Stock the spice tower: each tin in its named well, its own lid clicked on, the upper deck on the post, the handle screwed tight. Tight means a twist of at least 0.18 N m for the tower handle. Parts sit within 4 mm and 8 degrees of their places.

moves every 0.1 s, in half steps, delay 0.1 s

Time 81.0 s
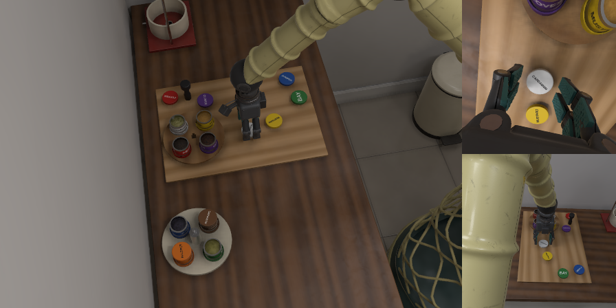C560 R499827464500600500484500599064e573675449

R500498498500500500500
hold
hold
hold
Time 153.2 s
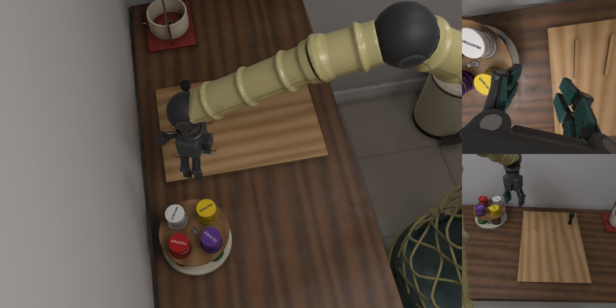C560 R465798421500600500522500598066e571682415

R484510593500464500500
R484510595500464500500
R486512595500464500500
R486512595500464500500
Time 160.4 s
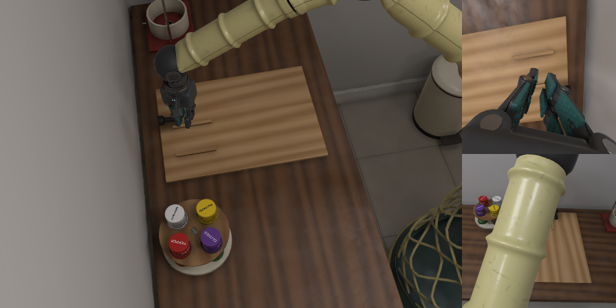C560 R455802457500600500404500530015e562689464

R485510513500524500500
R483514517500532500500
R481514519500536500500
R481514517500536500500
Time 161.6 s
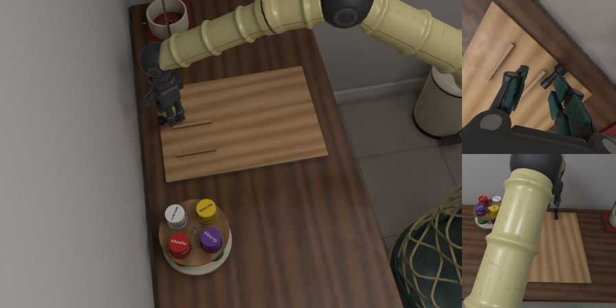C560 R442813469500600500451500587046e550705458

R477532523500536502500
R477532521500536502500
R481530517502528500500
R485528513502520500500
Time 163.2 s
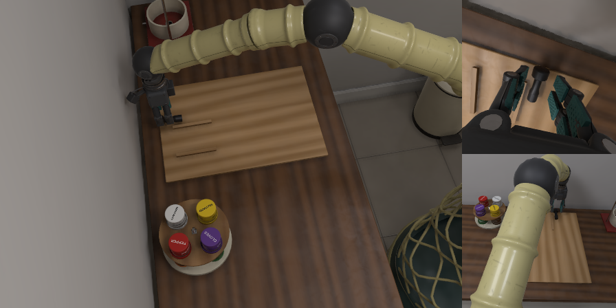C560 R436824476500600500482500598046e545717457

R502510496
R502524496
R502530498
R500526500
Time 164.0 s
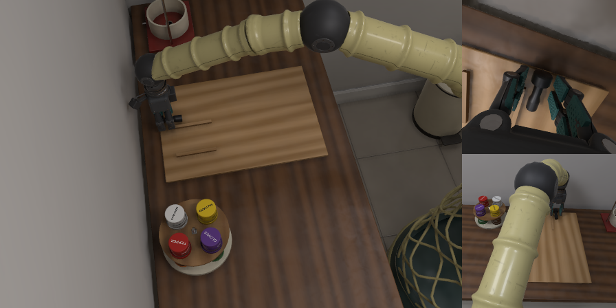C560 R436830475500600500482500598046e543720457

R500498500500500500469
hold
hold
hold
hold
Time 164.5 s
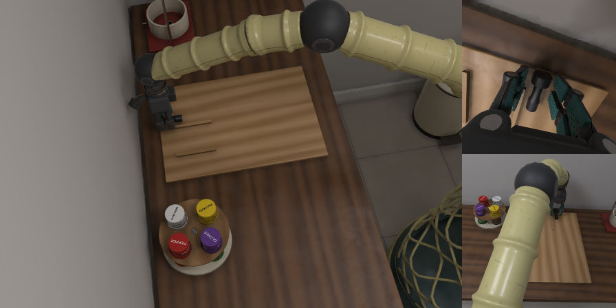C560 R436830475500600500482500598046e543720457

hold
hold
hold
R504496498
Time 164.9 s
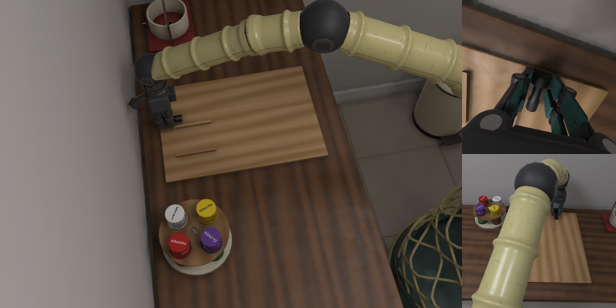C560 R436830475500600500482500598030e543720457

R510484500
R520472503
R546466504
R572468505
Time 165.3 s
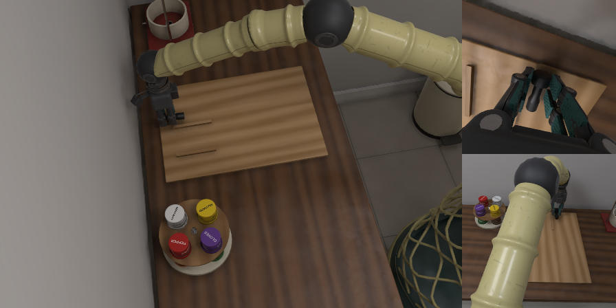C560 R441826476500600500482500598030e547712458

R588476508
R594484508
R594490508
R594490510
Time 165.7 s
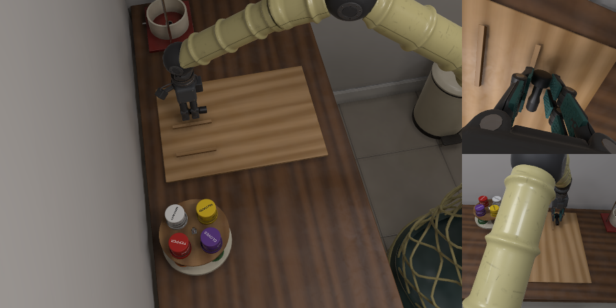C560 R460823478499600500482500598030e557695460

R596496508
R596502508e540448500
R596508508e538454500
R594510508e538458506
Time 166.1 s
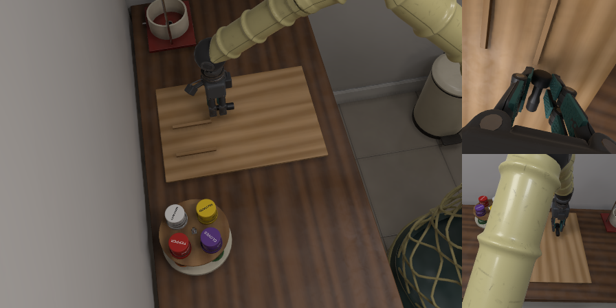C560 R481823480499600500482500598030e567682462

R592514510e536466510
R586516510e530472511
R564520507
R540520504
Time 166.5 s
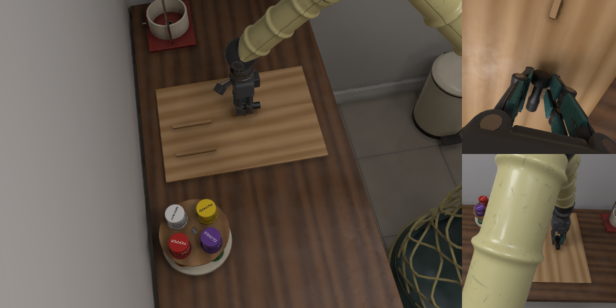C560 R498827482499600500482500598030e573676464

R520518503
R506512500
hold
hold
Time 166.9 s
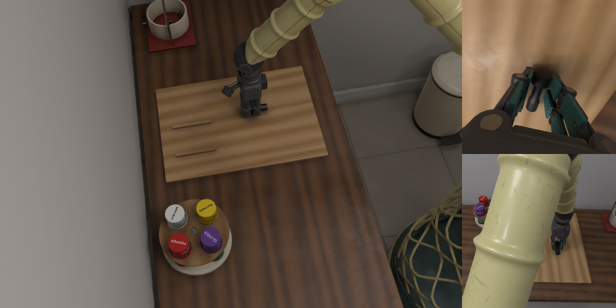C560 R501830482500600500482500598030e573677465

hold
hold
R502500500500500500514
R502500500500500500513
hold
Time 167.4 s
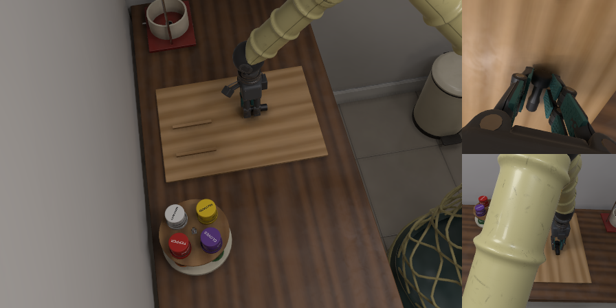C560 R501830482500600500482500598043e573677465

R500498498
hold
R500498500502500492500
R500498500503500484500
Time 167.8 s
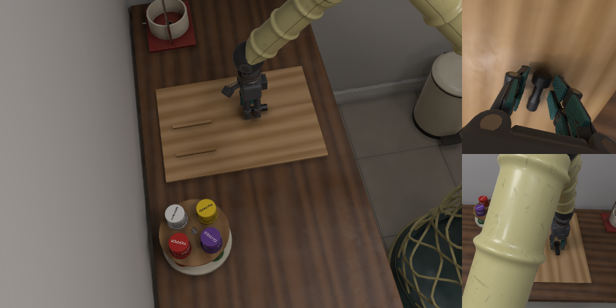C560 R501830482502600501482500598043e572677464

R496498498505500474500
R496496498505500468500
R496496498506500464500
R496496498508502464500
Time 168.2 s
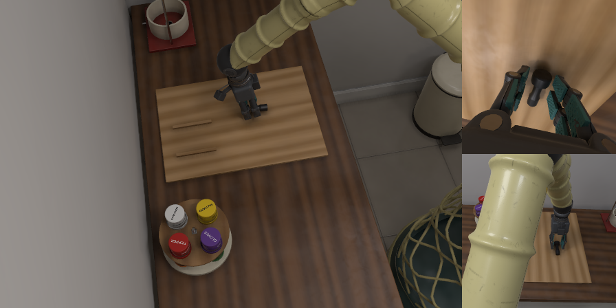C560 R500829482524597504482500598043e564684456

R496498498508502464500
R496498496506500464500
R496498498506500464500
R496498500508500464500
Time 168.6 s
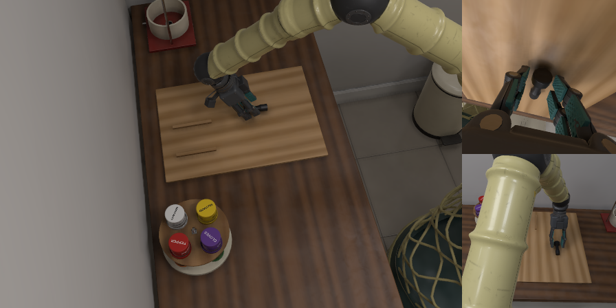C560 R499829482549587508483500599043e555696450

R496498498508500462500
R496498496506500462500
R496500498506500464500
R496500500506500466500
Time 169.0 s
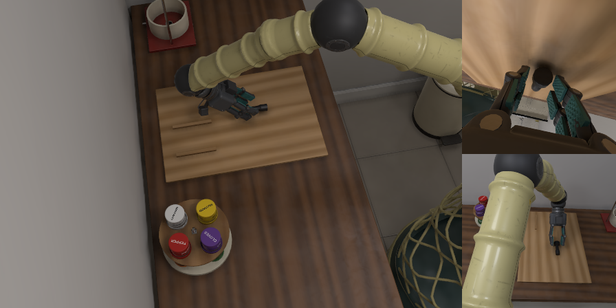C560 R498828482570570512483500599043e546711447

R498500498505500472500
R500500498503500478500
hold
hold
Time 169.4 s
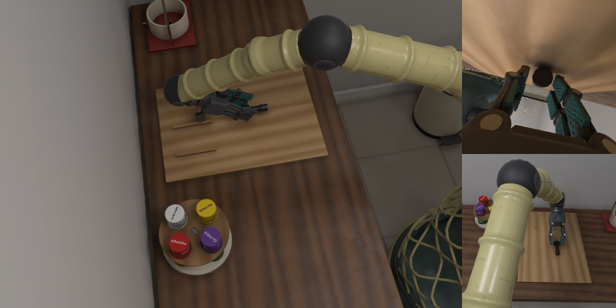C560 R497828482580558514483500599043e542721445

hold
R502500500500500500472
R504502500
hold
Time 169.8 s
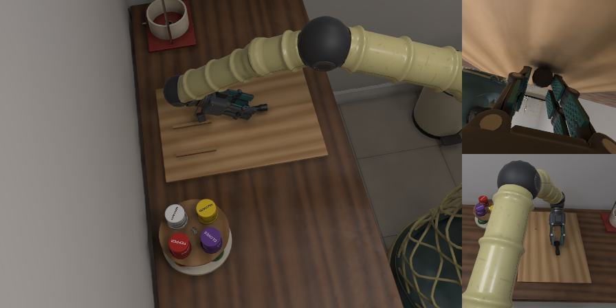C560 R498828482581558514483500599030e542721445

R502500500
R500494498500500506500
R498488496499500514500
R496478492497500526500
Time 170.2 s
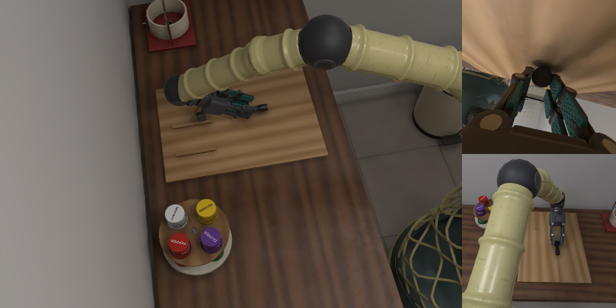C560 R497828482578561514483500599030e544718445

R497470488494500534500
R497468486492500536500
R497472488494500536500
R496478490494500536500
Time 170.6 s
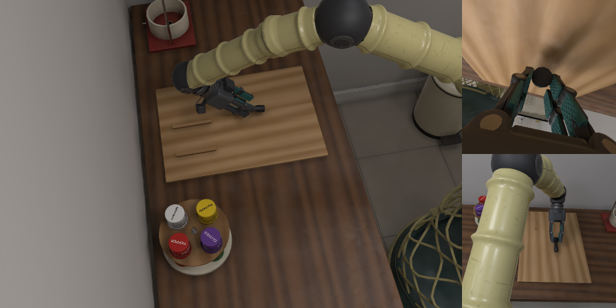C560 R496822479560580511483500599030e552700447

R498480490494500536500
R500480490494500534500
R500480490494500536500
R502484490492500536500
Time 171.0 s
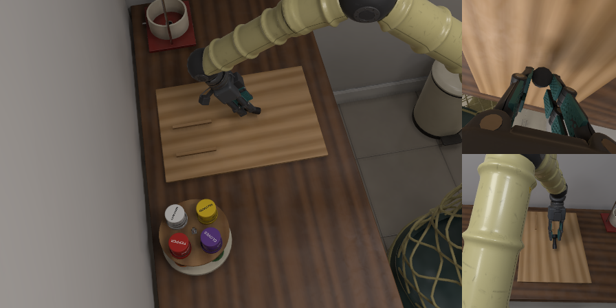C560 R496818477537593507483499599030e563685450

R503486488492498536500
R503490488494500536500
R504492490494500534500
R504494490494500534500
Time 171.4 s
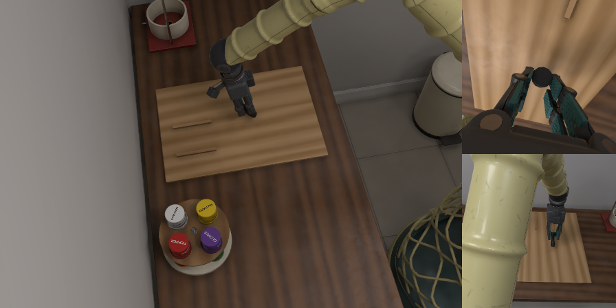C560 R497816475511599502483500599030e574674455

R504496490494500536500
R504498490492500536500
R504500490492500536500
R504502490494500536500
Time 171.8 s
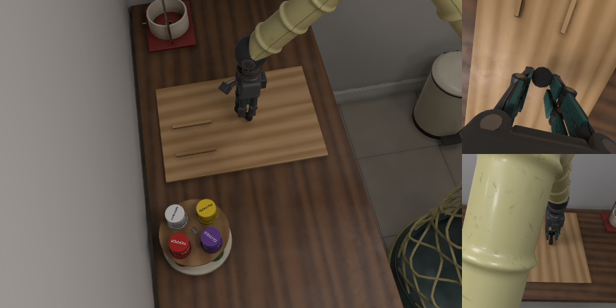C560 R497816473484599497483500599030e583667464

R506504490494500534500
R506508490494500534500
R504512490494498534500
R504512492495498528500
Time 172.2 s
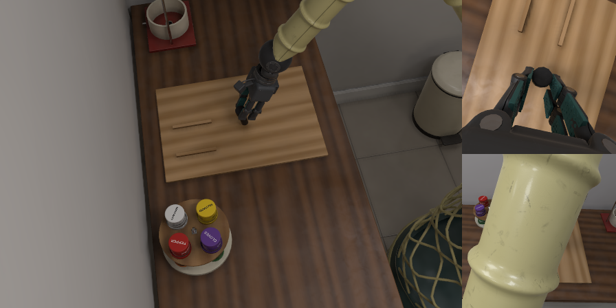C560 R498818471460591494483499599030e589666476

R504510494495500520500
R502504496498500510500
hold
hold
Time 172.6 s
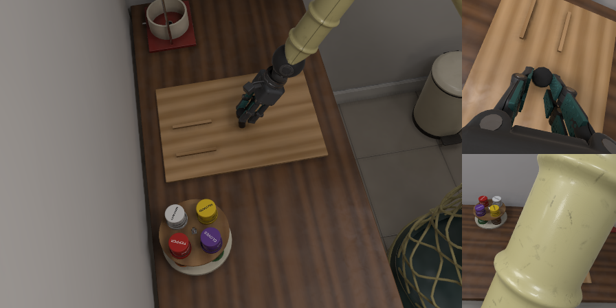C560 R498819470451587492483500598030e590667483

hold
hold
R500504500
R500506500
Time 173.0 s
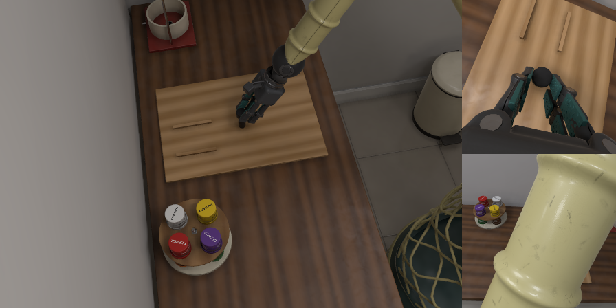C560 R498820470452587492483500598030e590667483

R502508498
R502508498
R502498500
hold
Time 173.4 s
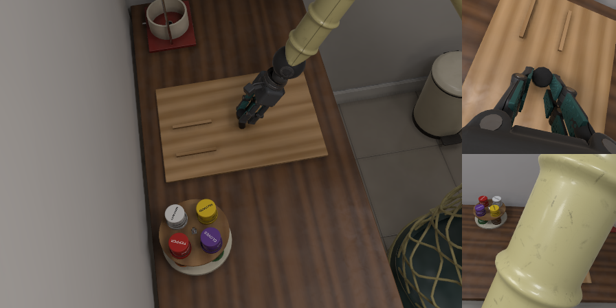C560 R499820470451587492483500599030e590668483

hold
R500500498
hold
hold
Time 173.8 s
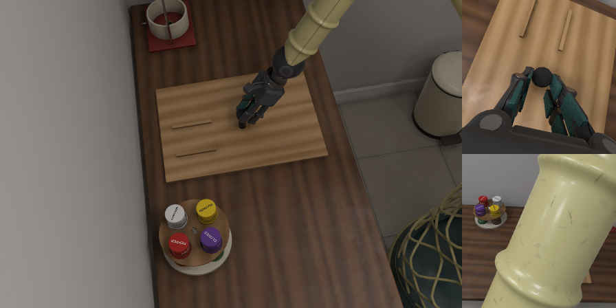C560 R498820470452587492483500599030e589668483

R500498498500500500520
hold
hold
R502500500
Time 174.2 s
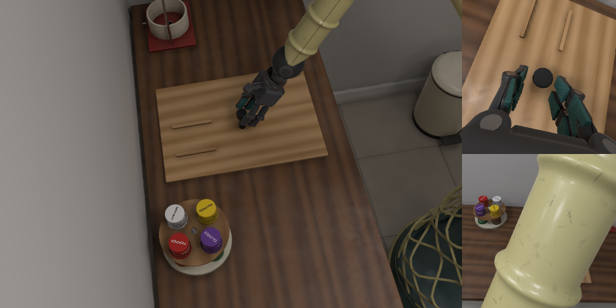C560 R498820470452587492483500599050e589668483

hold
R498498500500498496500
R496496500503496488500
R494494500505490480500
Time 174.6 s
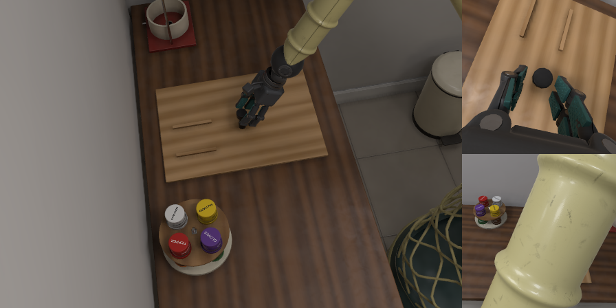C560 R498820471455589492481500598050e589667481

R492494498507486472500
R492494500507482470500
R492496500507478472500
R492496500509476474500
